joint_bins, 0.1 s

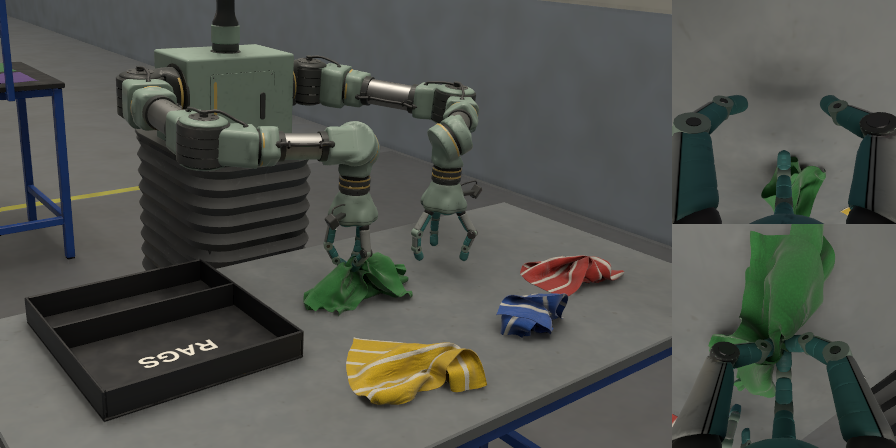R joints 88 11 -91 82 -126 106 41, 528 -1 57, 0 0 -100, -100 6 0, 3, tips 0 -13 143, 11 2 143, -4 2 142. L joints 86 38 -90 90 -126 106 46, 544 221 48, -1 0 -100, 88 47 -1, 89, tips 0 53 147, 46 -26 147, -45 -26 147. Torso joints 346. Base. Camera 1646 -884 655, -75 57 -34, 59 81 4

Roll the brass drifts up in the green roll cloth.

128 128 128 128 128 128 128 20 128 128 128 128 128 128 128 128 128 128 128 128 128 128 128 128 161 128 128 128 128 128 128 128 128 128 128 128 128 128
